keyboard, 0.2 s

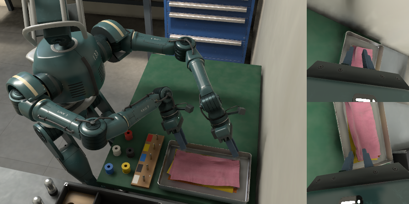R 60 1008 783, 35 81 -48, -21 -43 -88, 27. L 246 1004 737, 42 77 -48, -22 -42 -88, 27. Base. Camera 1076, -4 70 71, 100 6 0

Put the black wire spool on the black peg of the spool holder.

R> d1 r14 w9 L> d1 r15 w9
